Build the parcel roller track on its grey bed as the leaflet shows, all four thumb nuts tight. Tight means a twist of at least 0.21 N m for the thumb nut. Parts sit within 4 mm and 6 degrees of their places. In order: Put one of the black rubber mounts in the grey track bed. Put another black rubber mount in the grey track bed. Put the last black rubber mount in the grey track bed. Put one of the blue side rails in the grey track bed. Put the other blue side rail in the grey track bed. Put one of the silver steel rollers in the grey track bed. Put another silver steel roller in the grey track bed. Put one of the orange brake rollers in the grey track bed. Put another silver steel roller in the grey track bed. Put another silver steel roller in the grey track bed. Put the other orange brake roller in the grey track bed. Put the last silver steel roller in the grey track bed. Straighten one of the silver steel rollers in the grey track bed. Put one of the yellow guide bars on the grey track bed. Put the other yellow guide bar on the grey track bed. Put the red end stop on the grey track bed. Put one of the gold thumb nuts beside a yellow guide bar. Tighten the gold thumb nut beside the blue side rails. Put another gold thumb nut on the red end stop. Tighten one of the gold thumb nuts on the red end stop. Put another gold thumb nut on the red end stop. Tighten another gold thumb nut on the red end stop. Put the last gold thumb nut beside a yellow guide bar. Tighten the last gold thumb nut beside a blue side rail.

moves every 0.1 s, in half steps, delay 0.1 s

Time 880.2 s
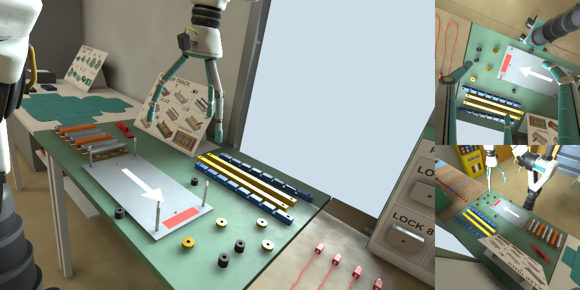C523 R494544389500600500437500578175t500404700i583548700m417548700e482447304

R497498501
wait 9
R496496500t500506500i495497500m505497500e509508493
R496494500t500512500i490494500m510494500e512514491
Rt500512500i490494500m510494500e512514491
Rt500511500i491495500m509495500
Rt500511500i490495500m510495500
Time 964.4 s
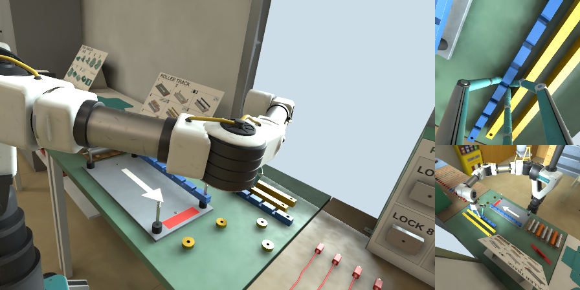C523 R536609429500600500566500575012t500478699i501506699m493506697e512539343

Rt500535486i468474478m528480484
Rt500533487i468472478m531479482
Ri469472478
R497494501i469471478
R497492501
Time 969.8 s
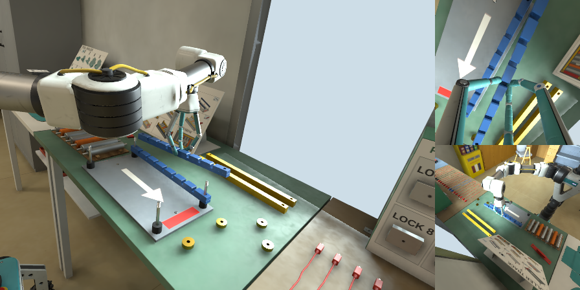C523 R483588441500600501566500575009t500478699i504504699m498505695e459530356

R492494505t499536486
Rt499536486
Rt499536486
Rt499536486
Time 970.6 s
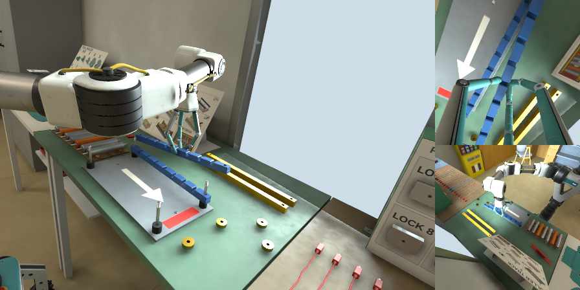C523 R483588441500600500566500575009t500478699i505503700m499505695e459529356

R479460480t499536486
R460452457t499536486
R442454437t499536486m525481484
R431464421t499536486
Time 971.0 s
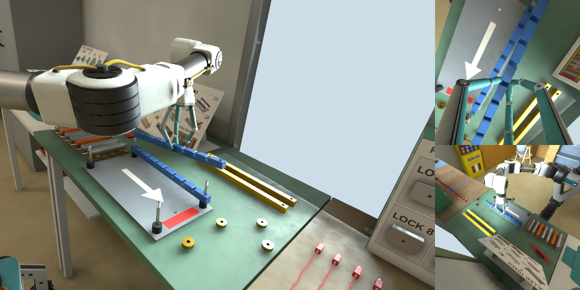C523 R477582435501600501566499575009t500478699i504504700m498505695e458528349

R423472414499498502500t499536486
R421482410t500535487i463476475
R421488410
R423494411499498502500
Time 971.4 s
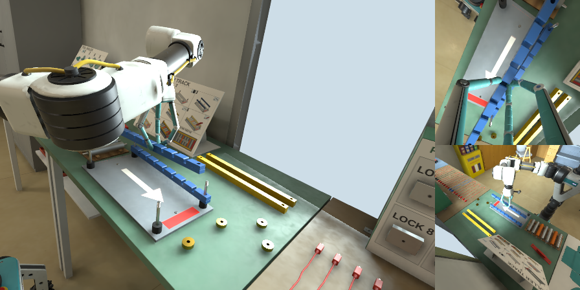C523 R464578420501600501565499576009t500479698i503505700m498506695e455528334

R423500414
R430504423e471504420
R440508436e473502432
R456512453
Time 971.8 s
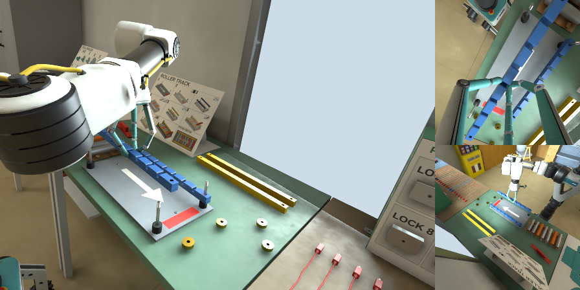C523 R451580406501600501565499576009t500479698i502506700m497506695e450529319

R471512471499498502500
R483508485
hold
hold
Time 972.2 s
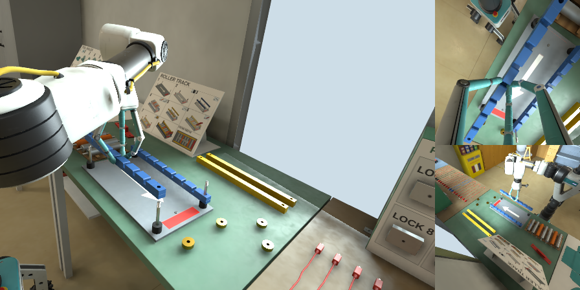C523 R447582402500600501564499577009t500479698i502506700m497506695e448530315

hold
hold
hold
hold
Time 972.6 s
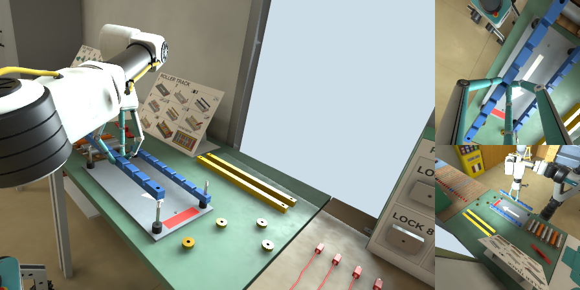C523 R447582402500600501564500577009t500479698i502506700m497506695e448530315

R497500501499500497500
R496504502499498495500
R496508502500496493500
R496506502500494493500
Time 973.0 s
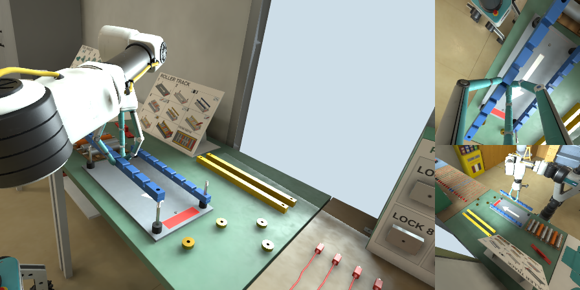C523 R448583402502600500564498577009t500479698i502506700m497506695e448530316

R497504501
hold
hold
hold
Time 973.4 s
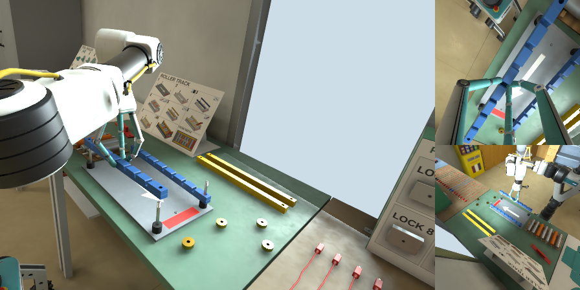C523 R448585402504600500562497578009t500479698i502506700m497506695e448530316

hold
hold
hold
R496496500502500501500
